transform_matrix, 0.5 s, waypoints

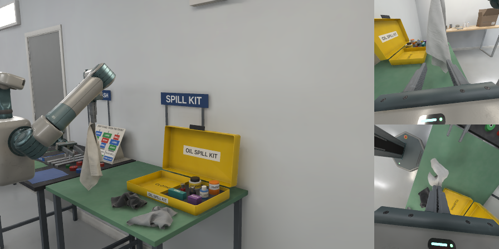R 510 -15 439, 0 0 -100, 97 26 0, 2. L 516 209 202, 3 -97 -22, -100 -4 6, 60. Base. Camera -453 -1617 697, 73 66 -16, 67 -74 -1
right matrix: -0.258 0.966 0.000 0.510 0.966 0.258 0.000 -0.015 0.000 0.000 -1.000 0.439; gripper: 0.002
left matrix: 0.072 -0.997 0.027 0.516 -0.220 -0.042 -0.975 0.209 0.973 0.065 -0.222 0.202; gripper: 0.060
base: 0.000 0.000 0.000

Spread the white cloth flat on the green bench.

right matrix: -0.259 0.966 0.000 0.513 0.966 0.259 -0.001 -0.015 -0.001 0.000 -1.000 0.452; gripper: 0.000
left matrix: -0.001 -1.000 0.000 0.514 -0.169 0.000 -0.986 0.208 0.986 -0.001 -0.169 0.202
